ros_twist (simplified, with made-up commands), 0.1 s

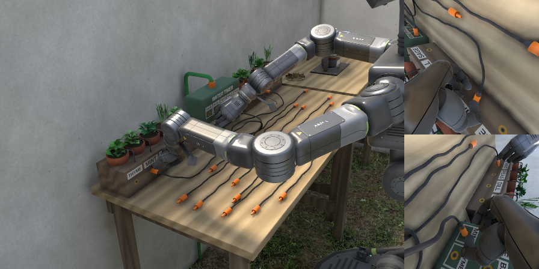R 622 89 865, 67 -7 -74, 0 100 -9, 11, tips 17 28 107, 17 66 108, 7 44 74, -10 40 66, -22 40 59. L 628 444 861, 66 29 -69, 4 91 42, 12, tips 17 -28 106, 17 -65 108, 7 -44 74, -10 -40 66, -21 -39 60. Base. Camera -141 1270 1524, 53 -73 -44, -83 -56 -6

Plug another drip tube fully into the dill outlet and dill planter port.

right_twist: {linear: {x: -0.031, y: -0.197, z: 0.015}, angular: {x: 0.00, y: -0.01, z: -0.67}}
right_gripper: {position: 0.011}
right_thumb: {thumb_x: 0.000, thumb_y: 0.000, thumb_z: 0.000}
right_index: {index_x: 0.000, index_y: 0.000, index_z: 0.000}
right_middle: {middle_x: 0.000, middle_y: 0.000, middle_z: 0.000}
right_ring: {ring_x: 0.000, ring_y: 0.000, ring_z: 0.000}
right_little: {little_x: 0.000, little_y: 0.000, little_z: 0.000}
left_twist: {linear: {x: -0.034, y: -0.035, z: 0.025}, angular: {x: -0.05, y: -0.14, z: 0.45}}
left_gripper: {position: 0.012}
left_thumb: {thumb_x: 0.000, thumb_y: 0.000, thumb_z: 0.000}
left_index: {index_x: 0.000, index_y: 0.000, index_z: 0.000}
left_middle: {middle_x: 0.000, middle_y: 0.000, middle_z: 0.000}
left_ring: {ring_x: 0.000, ring_y: 0.000, ring_z: 0.000}
left_little: {little_x: 0.000, little_y: 0.000, little_z: 0.000}
cmd_vel: {linear: {x: 0.000, y: 0.000}, angular: {z: 0.00}}
